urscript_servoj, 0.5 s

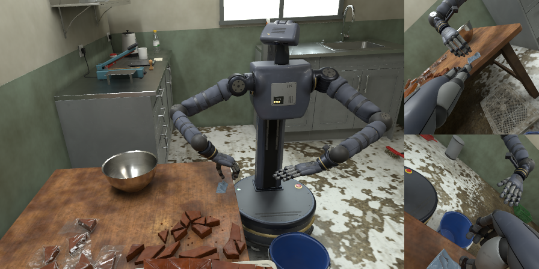R joints 8 68 -19 106 -72 72 104, 384 -306 668, 0 10 -99, 0 99 10, 31, tips 15 24 124, 22 69 125, 4 69 125, -12 70 122, -28 72 109. L joints 61 33 -83 92 -70 45 119, 459 -14 654, -3 -27 -96, 13 95 -28, 30, tips 56 -104 74, 27 -143 97, 4 -154 102, -18 -145 98, -40 -123 85. Torso joints 505. Camera 1585 -420 1433, -91 0 -42, 2 100 -5
servoj([0.1371, 1.1941, -0.3401, 1.8520, -1.2586, 1.2589, 1.8139]) # right
rq_move(174) # right
set_thumb([0.015, 0.024, 0.124]) # right
set_index([0.022, 0.069, 0.125]) # right
set_middle([0.004, 0.069, 0.125]) # right
set_ring([-0.012, 0.070, 0.122]) # right
set_little([-0.028, 0.072, 0.109]) # right
servoj([1.0611, 0.5812, -1.4549, 1.6053, -1.2204, 0.7830, 2.0739]) # left
rq_move(176) # left
set_thumb([0.056, -0.104, 0.074]) # left
set_index([0.027, -0.143, 0.097]) # left
set_middle([0.004, -0.154, 0.102]) # left
set_ring([-0.018, -0.145, 0.098]) # left
set_little([-0.040, -0.123, 0.085]) # left
set_torso([0.505])

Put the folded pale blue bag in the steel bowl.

servoj([0.1364, 1.1723, -0.3558, 1.8192, -1.2731, 1.2569, 1.7847]) # right
rq_move(175) # right
set_index([0.021, 0.069, 0.125]) # right
set_middle([0.004, 0.070, 0.125]) # right
rq_move(177) # left
set_thumb([0.055, -0.104, 0.074]) # left
set_middle([0.004, -0.156, 0.100]) # left
set_little([-0.040, -0.123, 0.084]) # left
